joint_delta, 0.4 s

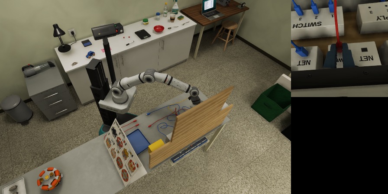R joints -1 46 61 -30 49 56, 835 -66 207, 44 -37 -82, 64 77 0, 11. Torso joints 420. Base. Camera 675 -973 1481, -21 59 -78, 95 33 -1

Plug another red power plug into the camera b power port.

R504510482503503491489
